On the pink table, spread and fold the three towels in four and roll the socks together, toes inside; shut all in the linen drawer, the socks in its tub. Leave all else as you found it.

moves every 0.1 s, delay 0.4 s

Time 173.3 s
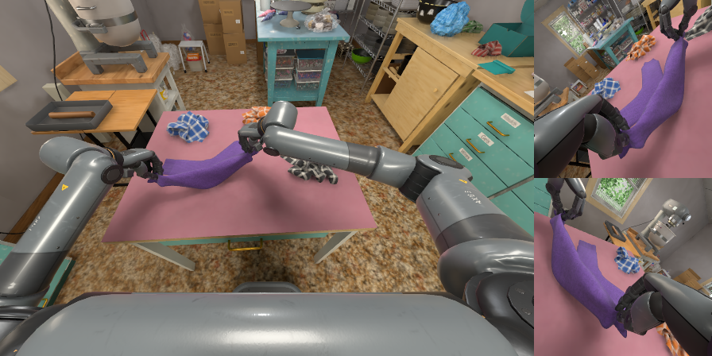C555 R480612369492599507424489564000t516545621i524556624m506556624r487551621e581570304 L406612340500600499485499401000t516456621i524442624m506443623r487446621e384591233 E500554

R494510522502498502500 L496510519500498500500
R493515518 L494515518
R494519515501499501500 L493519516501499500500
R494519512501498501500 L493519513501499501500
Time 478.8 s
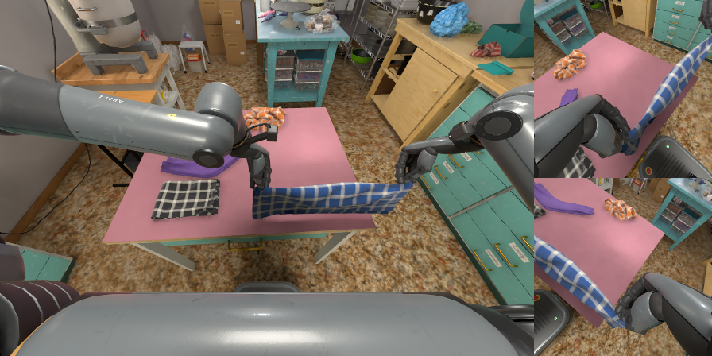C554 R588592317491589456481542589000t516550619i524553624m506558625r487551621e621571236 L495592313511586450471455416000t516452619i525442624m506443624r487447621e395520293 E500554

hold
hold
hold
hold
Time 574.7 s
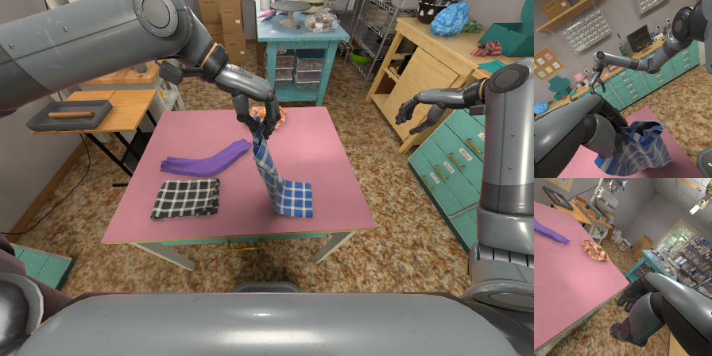C554 R602580361494599512458487590030t517523624i526570625m506570625r485570621e608588263 L491562328514598486401513494000t516455620i524444625m506444623r487449621e386530287 E500554

L474515498
L474515499499500500500
L474515499499500500500e492497483
L473514499
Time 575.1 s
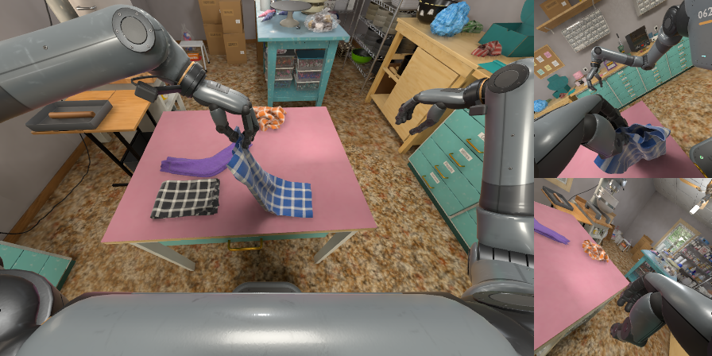C555 R602580361494599512458487590030t517523624i526570625m506570625r485570621e608588263 L479569328514598484401513494000t516455620i524444625m506444623r487449621e381532279 E500554

L473513499500500501500
L473514498500500502500
L475516498
L479519499500501503500
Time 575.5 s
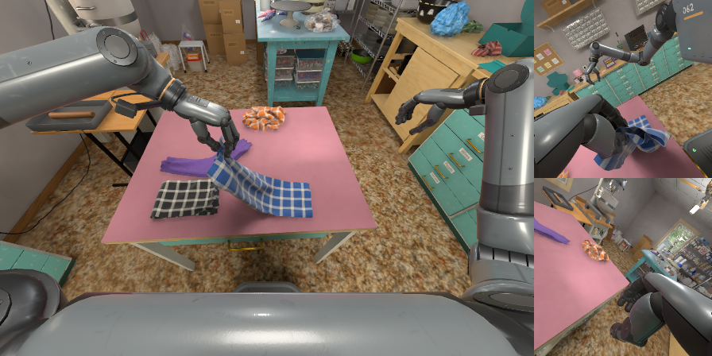C555 R602580361494599512458487590030t517523624i526570625m506570625r485570621e608588263 L468576328514598483401513494000t516455620i524444625m506444623r487449621e377531271 E500554

L490524500500501504500
L501527500500501505500
L508525500501501506500
L511520499502501506500
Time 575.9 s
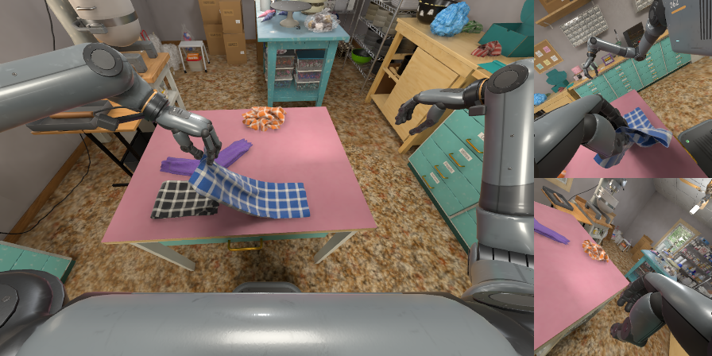C554 R602580361494599512458487590030t517523624i526570625m506570625r485570621e608588263 L456583327512598483401511494000t516455620i524444625m506444623r487449621e375531266 E500554

L510514499502501505500
L507509500502500503500
L504505500501500501500
hold
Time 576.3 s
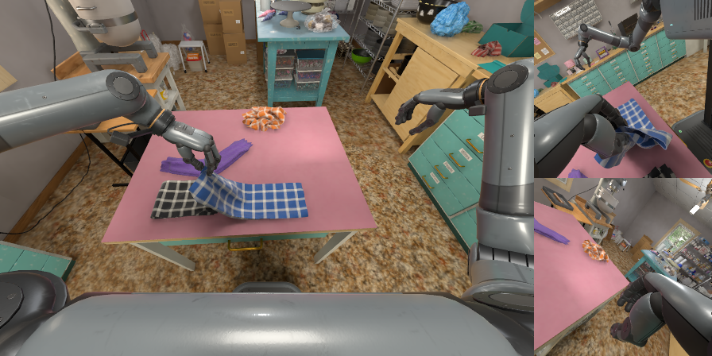C555 R602580361494599512458487590030t517523624i526570625m506570625r485570621e608588263 L457594327504599484400503495000t516455620i524444625m506444623r487449621e375535270 E500554

hold
hold
L505500500501500501500
L510501501501500502500e503499507
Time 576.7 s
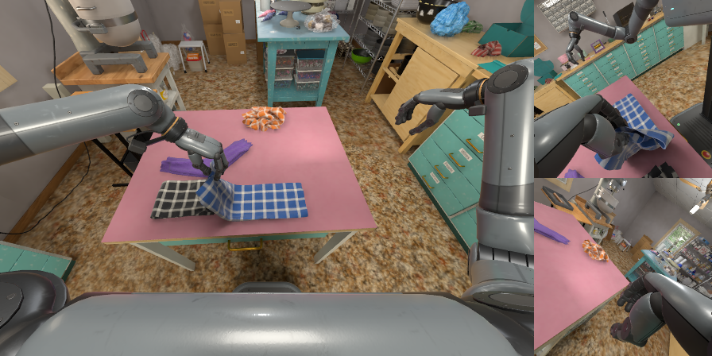C554 R602580361494599512458487590030t517523624i526570625m506570625r485570621e608588263 L459598327500599486400500496000t516455620i524444625m506444623r487449621e376536272 E500554

L515503501501501503500
L520504501501501504500
L523505501501500504500
L525506501502500504500
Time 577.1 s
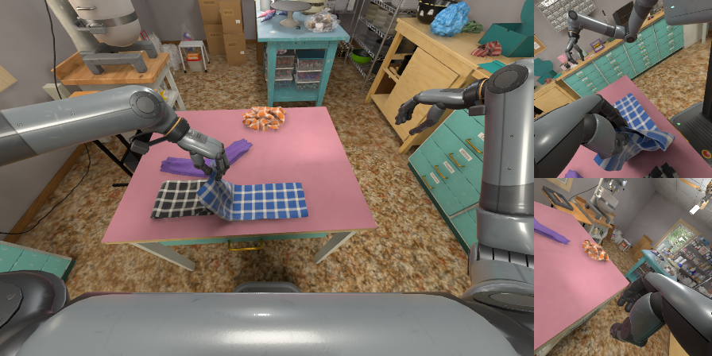C554 R602580361494599512458487590030t517523624i526570625m506570625r485570621e608588263 L461598327499599486400498496000t516455620i524444625m506444623r487449621e377536273 E500554

L526506501502501504500
L526507501502501505500
L525507502502501505500
L525508501502500504500
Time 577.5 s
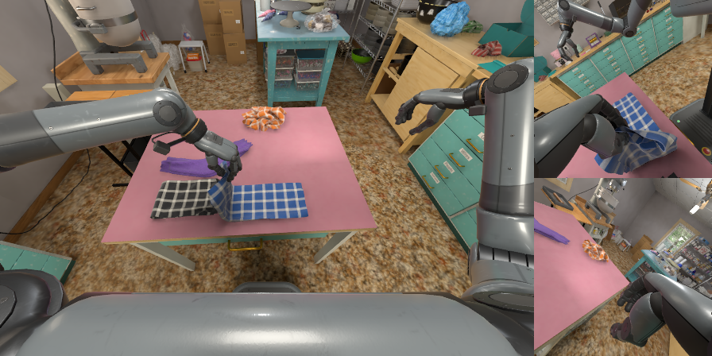C555 R602580361494599512458487590030t517523624i526570625m506570625r485570621e608588263 L471600328493599488400492496000t516454620i524444625m506444623r487449621e381539281 E500554

L525508501502500504500e518504521
L525509500502500504500e519502520
L525509500502500503500
L525510501501501503500
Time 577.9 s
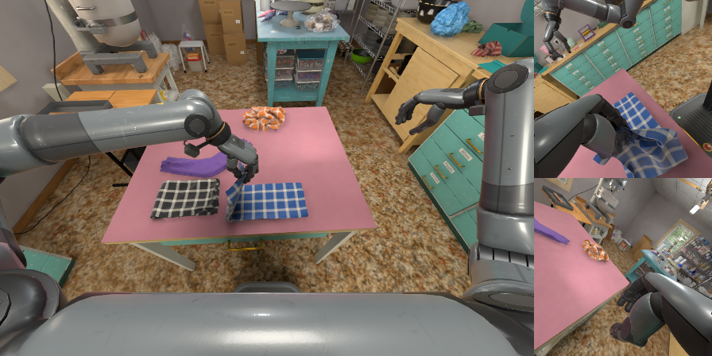C555 R602580361495599512458487590030t517523624i526570625m506570625r485570621e608588263 L482603329485598490401485497000t516454620i524444625m506444623r487449621e388543291 E500554

L524510501501501504500
L524511500502500504500
L524511500502500503500
L523511500502501503500
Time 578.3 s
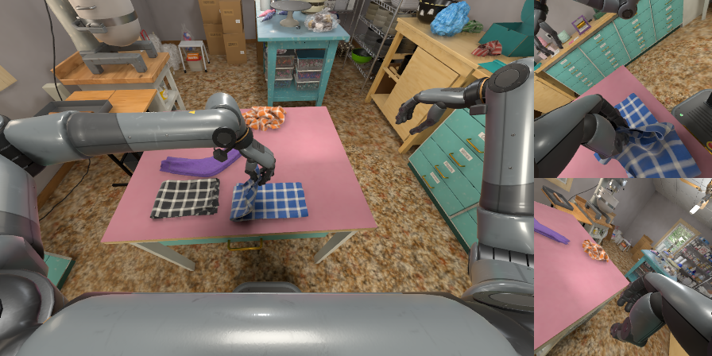C554 R602580361494599512458487590030t517523624i526570625m506570625r485570621e608588264 L493607329480598492402479497000t516454620i524444625m506444623r487449621e397545300 E500554

L523512500502501504500
L523513501502500504500
L522514501502500504500
L522514501502500504500
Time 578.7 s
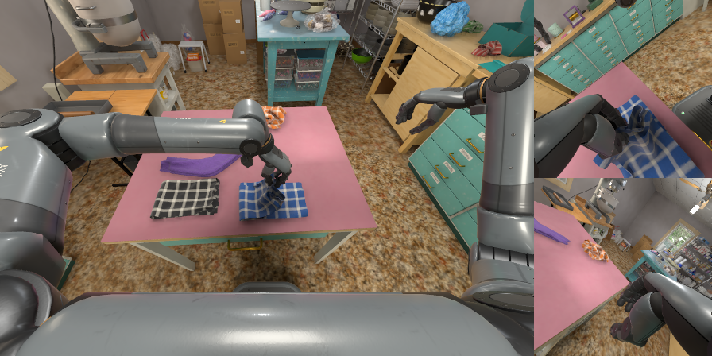C554 R602580361495599512458487590030t517523624i526570625m506570625r485570621e608588264 L503612329474596495404474497000t516454620i524443625m506444623r487449621e408548307 E500554

L522515500502500504500
L521516500502500504500
L520517500501500504500e526505505
L519517501501500503500e526504504
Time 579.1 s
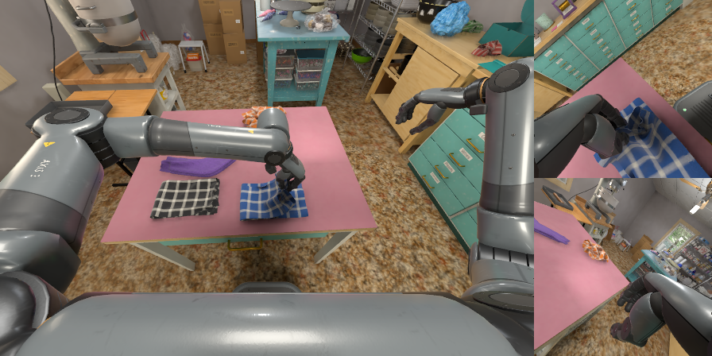C555 R602580361495599512458487590030t517523624i526570625m506570625r485570621e608588264 L513618330467594497406467497000t516454620i524443625m506444623r487449621e420551312 E500554

L517516501501500502500
L513514500500500502500
L509511500500500502500
L506508500
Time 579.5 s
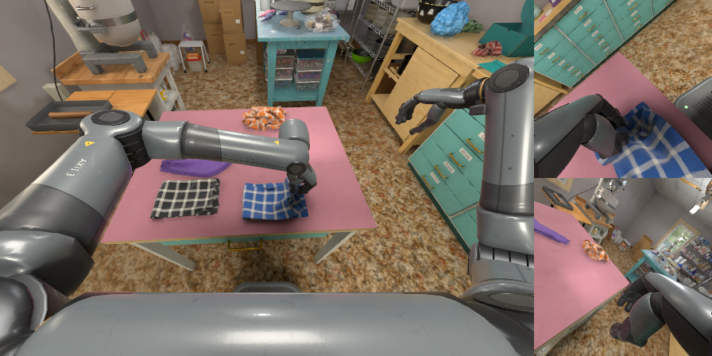C554 R602580361495599512458487590030t517523624i526570625m506570625r485570621e608588263 L522626330461592498408461496000t516454620i524443625m506444623r487449621e433554314 E500554

L503504500
L501501500
hold
hold
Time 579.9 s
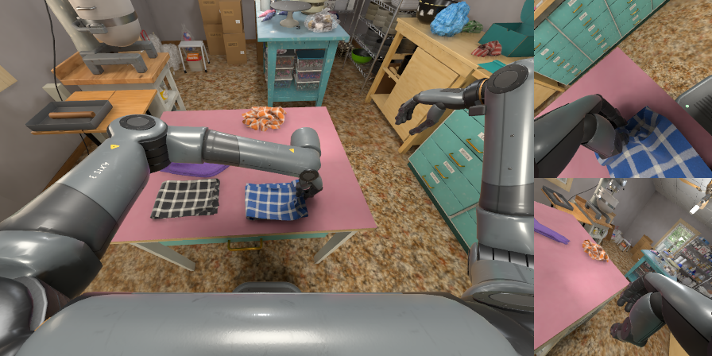C555 R602580361494599512458487590030t517523624i526570625m506570625r485570621e608588263 L527631330459591498409459496000t516454620i524443625m506444623r487449621e439557315 E500554

L500501501
L501502502
L501503502
L501503502t505477488
Lt503484493i499515494m500506498r500498500
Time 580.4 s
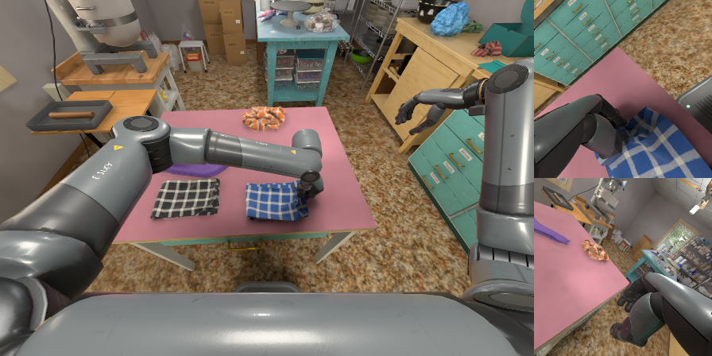C554 R602580361494599512458487590030t517523624i526570625m506570625r485570621e608588263 L527632331459591498409459496000t516454620i524443625m506444623r487449621e440557315 E500554

Lt501499500i500505498m500501500r499494500
Lt501512503i500497500m500496501r499492500
Lt501514503i500496500m500495501r499492500
Lt501514503i500495500m500495501
